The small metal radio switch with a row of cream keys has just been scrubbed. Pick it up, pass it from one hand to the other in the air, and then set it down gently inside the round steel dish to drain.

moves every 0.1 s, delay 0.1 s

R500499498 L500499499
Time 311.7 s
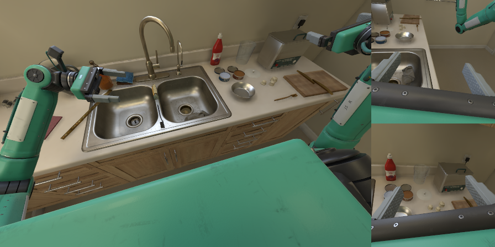C556 R616540367511519598592460498110e632615288 L446574338598520508507507400110e364608257

Le494492499
Le485480496
L499499498e480473494
Le481471494
R499498499 Le483471495
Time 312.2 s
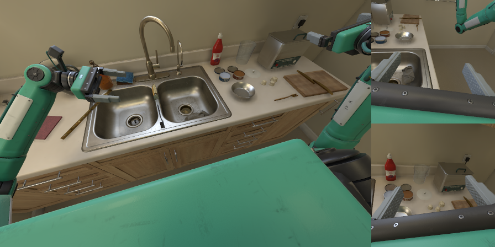C556 R616540367511519598592460498110e632615288 L446574337598520508506507400110e359601255

Le486472497
L499499499e489476498
Le494486499
hold
hold
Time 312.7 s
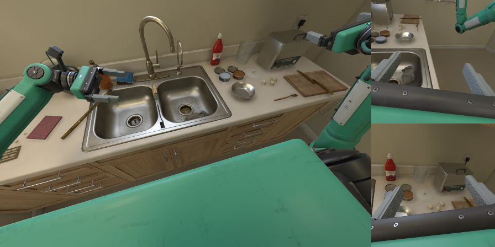C556 R616539368511519598592460498110e632615288 L446574337598520508506507400110e351587253

L502502504500496495460
L505505509500492490460
L505506510500490488460
L505505509500488489500
L505505509500487488500
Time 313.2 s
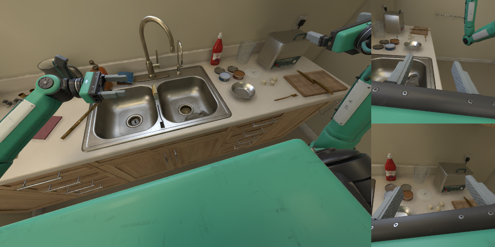C556 R616539368511519598592460498110e632615288 L448576342598506520520504402069e353593251

L504505510500487488500
L503505511501487489500e512528490
L503506511502487490500e517533490
L503507510502486490500e518532491
L503507511502485491500e516527492
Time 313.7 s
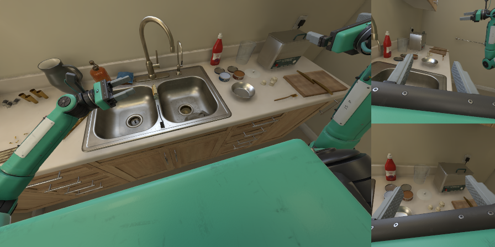C556 R616540368511519598592460498110e632615288 L450580349587484546547498412069e360611243

L503508511501484493500e515523494
L503509512501484494500e515520495
L503510512501484496500e511514498
L503510513499483498500e506506502
L502510512498483500500
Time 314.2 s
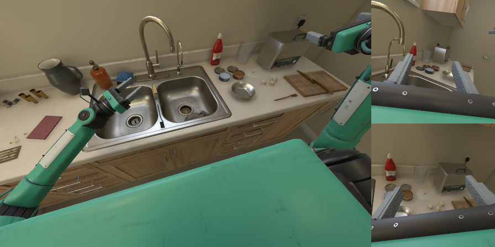C556 R616539368511519598592460498110e632615288 L452586356567476570571494430069e366619242

L503510511497483501500
L502511511496483501500e487476519
L501510511495484502500e491477522
L501511510493484503500e494479525
L500511509493485504500e499483525
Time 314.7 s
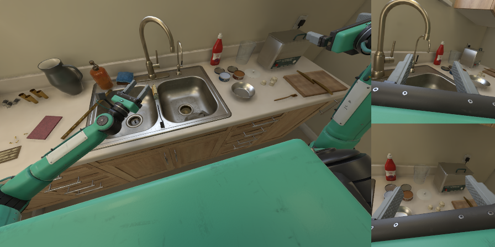C556 R616540368511519598592460498110e632615288 L453591363545483588588492453069e362611249

L500511509492485504500
L500511509491485503500
L500511508491486503500
L500510507491486503500
R499499498 L500510507490486502500
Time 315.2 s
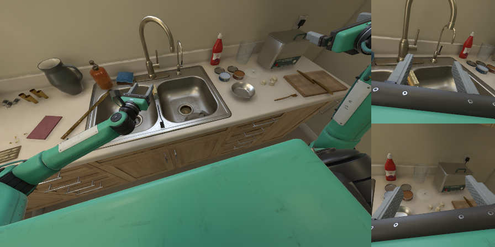C556 R616540368511519598592460498110e632615288 L454599368516502599599494484069e367606265

L500510507490486502500
L500510506490486502500e526515519
L500510505490486501500e540537508
L499511505490486501500e545541504
L498512505489486501500e543529509
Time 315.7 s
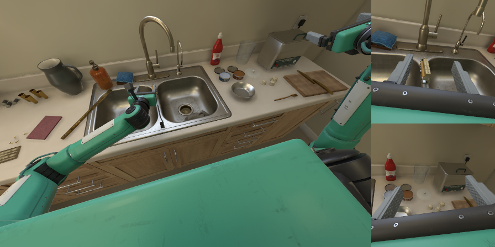C556 R616540367511519598592460498110e631615288 L454605373490522597599497511069e384619272

L500512506489486500500e541522511
L502514507489488499500e545522510
L504520512487493498500e556530500
L506527516485497496500e567534492
L506532519486499496500e563526493
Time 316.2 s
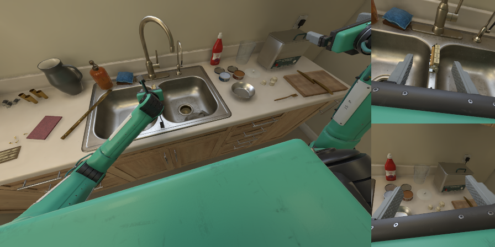C556 R616540367511519598592460498110e631615288 L455615379475546585596500528069e412634274

L505534521488500496500e552516497
L501528518493500497500e538509498
L499520513497500499500e526506496
L498510506e513503497
hold
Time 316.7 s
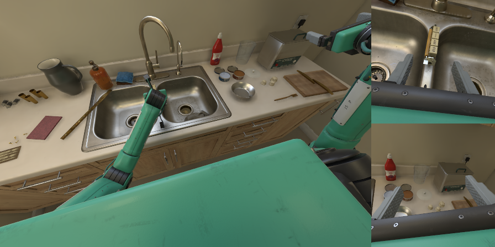C556 R616540367511519598592460498110e631615288 L457629388477558578596500528069e430639272

hold
hold
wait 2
L499498498
L499497498
hold
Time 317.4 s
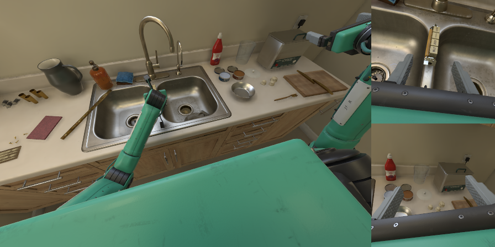C556 R616540367511519598592460498110e631615288 L456629388477557579596500528069e431639271

hold
hold
L497504507e508500501
L494509516e518501501
L491517523500501500500e524500502
L490523526e516497505
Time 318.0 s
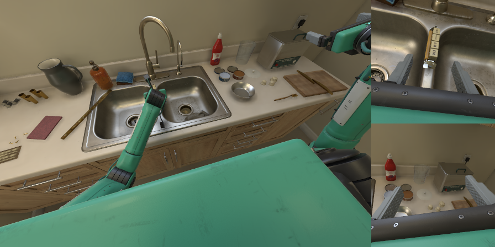C556 R616540367511519598592460498110e631615288 L455631393477557579596500528069e437639272

L492525522
L493523516
L496518509
L498512504501501500500
L499506501
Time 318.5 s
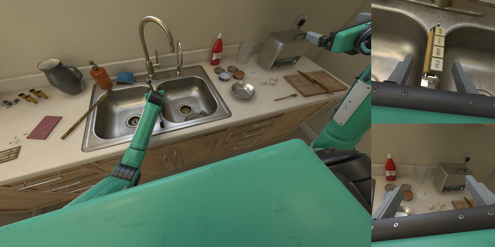C556 R616540367511519598592460498110e631615288 L452644403477557579596500527069e439638274

L499501499
hold
hold
R499499498500500500460 L499499499500500500460
R499499498500500500460 L499499499500500500460
R499498498500500500460 L499499499500500500460
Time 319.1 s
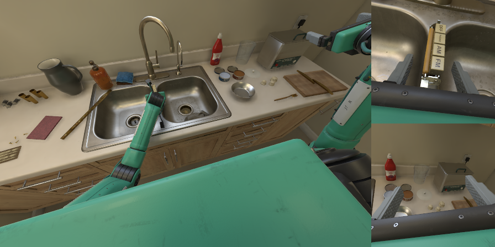C556 R616540367511519597592460498098e631615288 L451645403478557579596500527058e438638274

R499498499500500500479 L499499499500500500460
L500498498500500500471
hold
L500497499501500500500
L500490498504500501500
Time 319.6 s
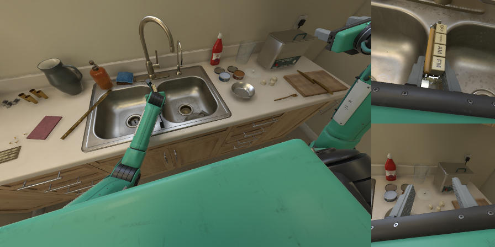C556 R616540367511520597592460498066e631615288 L451645403478557579596500527029e438638274

L502482497508501502500
L504478496511505503500e490505492
L506478496513508504500e485506489
L508479496514510503500e483506489
R498500498 L510481495513512503500e482505490
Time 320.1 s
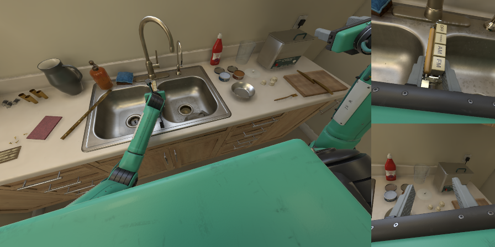C556 R616540367511520597592460498066e631615288 L454636402483540590598501519029e433641269

R494503497500499500500 L511482495512513503500
R489507496499497499500 L513482494511513503500
R483512494498493498500 L514481494511514502500e473497497
R479516493497490499500 L516480493510515501500e452485507
R477516494496489499500 L517480492509515501500e433470518
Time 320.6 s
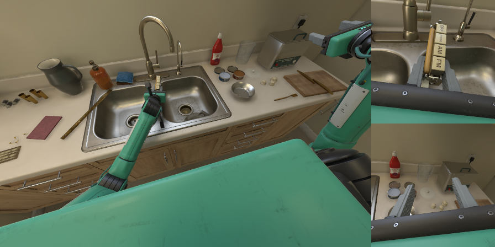C556 R610544366504522598591459506066e629619286 L462626400505519598600504494029e417640266

R476516494495488498500 L518482491507516502500e433460523
R476517494495488498500 L520484491505517502500e440452526
R478517494495488498500 L522484490503517502500e450447528
R478517494495487498500 L522485489502517503500e457441530
R477516493495487498500 L522486489500517504500e465436531
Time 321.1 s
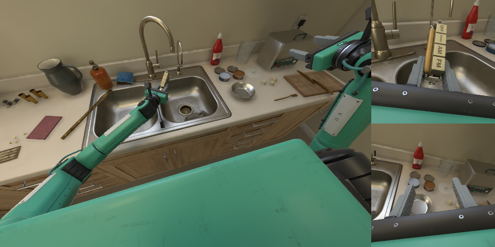C556 R598554363483531594585457530066e627623282 L474617394535510593593509465029e387614280

R476516493495488498500 L522487489498517504500e474433531
R476516494496488498500 L522488488497517505500e483433529
R476516494496488498500 L521489488497516506500e491437526
R477516494495488498500 L521490489497516506500e498440524
R477516495495488498500 L521490489497516507500e504444522
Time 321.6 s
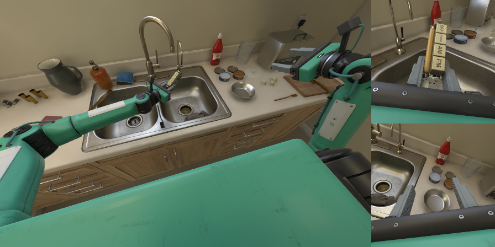C556 R585564361463540584574458552066e625625279 L487612388561518578576515437029e379581294

R476515495495488498500 L521491489496515508500e507449519
R476515495495488498500 L520493488496515508500e512456517
R476515495495487499500 L520493488497515508500e513460514
R476515496496487499500 L519493488498515508500e515465513
R476515496496488498500 L520494487498515508500
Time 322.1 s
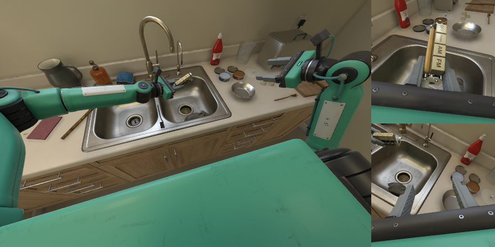C556 R572573359446548569558462572066e625626279 L498609382577532555552520417029e385557302

R477514496495488498500 L520495487498515508500
R476514497495488498500 L519494488499515507500e516486509
R476514498496488498500 L519495487500515507500e516496509
R476513498496488498500 L520496487500515507500e515501508
R476512498495488498500 L520496487500516506500e515508508
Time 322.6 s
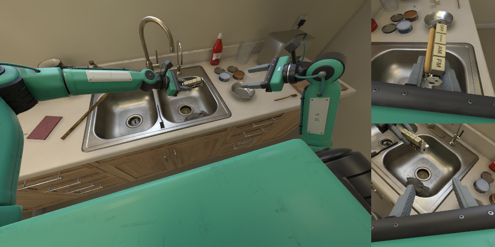C556 R559582358434556551538467586066e626624282 L509607376584545531522523405029e393549307

R476512499495488498500 L520495486500516506500e515513508
R476512501496489498500 L520497486501516505500e516516508
R477510502497490499500 L520497487502515504500e519514510
R481508502498493499500 L520497487501512503500e518513507
R486506501498496499500 L519497488501509502500e516511506
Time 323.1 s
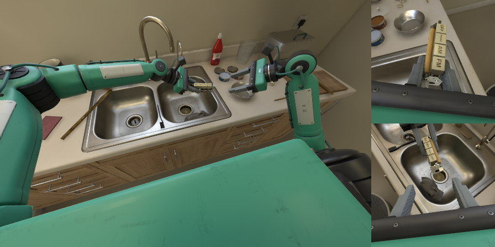C556 R547589359428561533520473594066e625621289 L520606370584553508493525404029e401554311

R492502500 L512497492
hold
hold
hold
hold
